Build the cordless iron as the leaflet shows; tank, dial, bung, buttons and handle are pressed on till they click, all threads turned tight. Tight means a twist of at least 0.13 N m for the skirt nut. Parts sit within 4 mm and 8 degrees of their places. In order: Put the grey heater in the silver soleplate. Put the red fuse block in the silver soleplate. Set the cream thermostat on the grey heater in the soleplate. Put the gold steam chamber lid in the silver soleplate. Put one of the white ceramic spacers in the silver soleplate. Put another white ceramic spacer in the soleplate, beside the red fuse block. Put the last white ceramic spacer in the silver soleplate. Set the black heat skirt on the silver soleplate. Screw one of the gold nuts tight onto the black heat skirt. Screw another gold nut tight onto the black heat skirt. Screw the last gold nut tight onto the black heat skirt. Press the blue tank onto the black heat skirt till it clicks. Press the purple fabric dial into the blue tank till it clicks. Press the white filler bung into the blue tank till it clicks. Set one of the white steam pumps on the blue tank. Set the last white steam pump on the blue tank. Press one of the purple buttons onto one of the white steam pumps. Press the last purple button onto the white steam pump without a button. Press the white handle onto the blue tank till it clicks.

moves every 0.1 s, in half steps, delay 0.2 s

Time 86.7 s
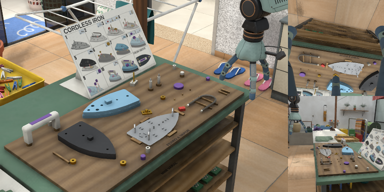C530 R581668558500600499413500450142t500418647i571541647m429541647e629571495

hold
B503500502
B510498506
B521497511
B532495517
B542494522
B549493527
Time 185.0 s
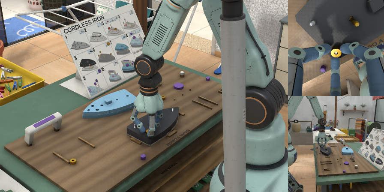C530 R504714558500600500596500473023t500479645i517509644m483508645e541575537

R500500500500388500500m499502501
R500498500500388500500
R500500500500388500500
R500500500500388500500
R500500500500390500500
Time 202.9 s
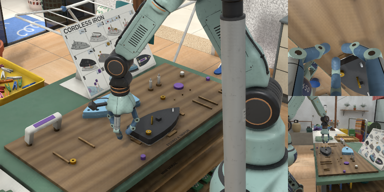C530 R478708545500600500507500600026t500479647i518511646m482510646e531579531

R431506467499416502500
R431508467499414502500
R431512467500414500500
R433514468500416500500
R437516470499416502500
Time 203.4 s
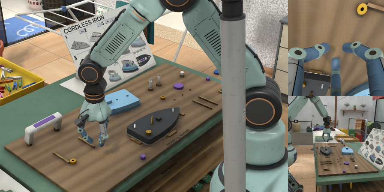C530 R461709538501600500439500580027t500478647i519511646m481511646e522585529

R443518475497418501500
R454518480500428500500
R469516486500444500500
R486510492499470502500
R496502498
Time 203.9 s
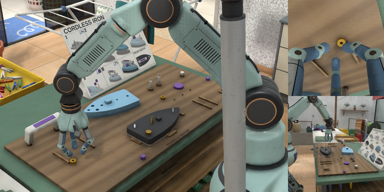C530 R444714530501600500401501511027t500478647i519511646m481511646e509595525

hold
R500500500500500500500
R500504500
R503516499
R503528499
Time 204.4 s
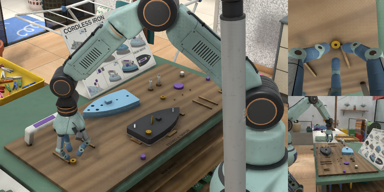C530 R443715529501600500400501503027t500478647i519511646m481511646e509596525

R503534499
R500530500
R500518500
R500506500
hold
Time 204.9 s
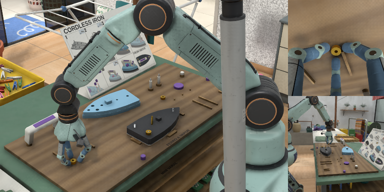C530 R444721529501600500400501503027t500478647i519511646m481511646e506599525

Rt500506500i496498500m504498500
hold
Rt500506500i496498500m504498500
Rt500506500i496497500m504498500
Rt500506500i496497500m504498500
Rt500502499i499499499m502499499
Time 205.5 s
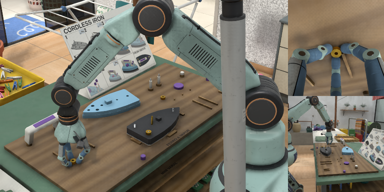C530 R444722529501600500400501503018t500484647i515509646m485509647e506599525

Rt500506496i493496496m508495496
Rt500510494i487492492m514492492
Rt500513493i484490490m516490490
hold
hold
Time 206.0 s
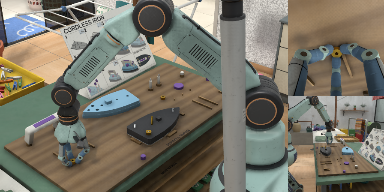C530 R444722529501600500400501503014t500486646i514508646m487508646e506599525

R503482503500480500500i486491492
R509464509500456500500
R528456521500436500500
R545456537500424500500
R560462551501418498500
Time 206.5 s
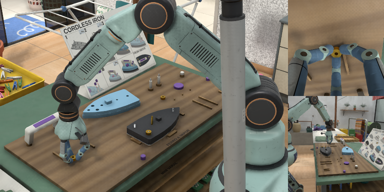C530 R445717530500600500402500481014t500486646i513508646m487508646e510594526

R568472554501416498500
R570482555501418498500
R571486558501418498500
R571490558501416498500
R571494558501416498500
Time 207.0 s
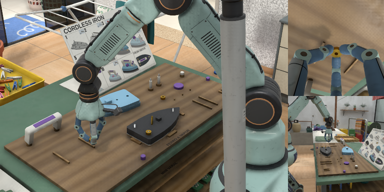C530 R460709543500600500436500423014t500486646i513508646m487508646e521586531

R571496558501416498500
R571498558500416500500t500513493m514490491
R569502557500416500500
R566502553501418498500
R553504543503430499500
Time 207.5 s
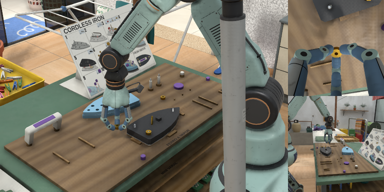C530 R479708558500600499509499400014t500486646i513508646m487508646e532579537

R538504532503446499500
R521502516501470498500
hold
R500500500
hold
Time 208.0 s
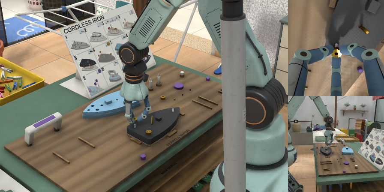C530 R492709569500600500560500420014t500486646i513508646m487508646e538578540

R498502499
R497508501
R497512501m513489491
R497514501
R500516500
